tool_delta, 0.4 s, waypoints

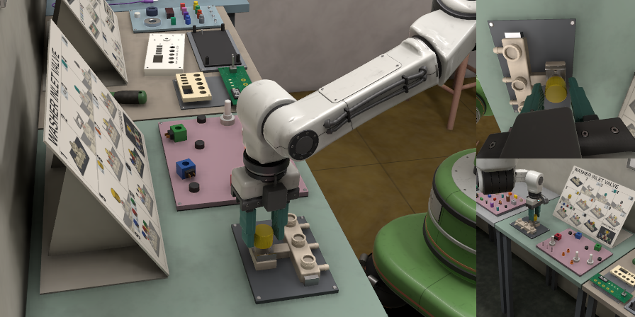R 53 696 843, 0 100 0, -93 0 -37, 42. Base. Camera 744, 1 55 84, 100 -2 0

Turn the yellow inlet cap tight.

R500500499500499400500 B500500500
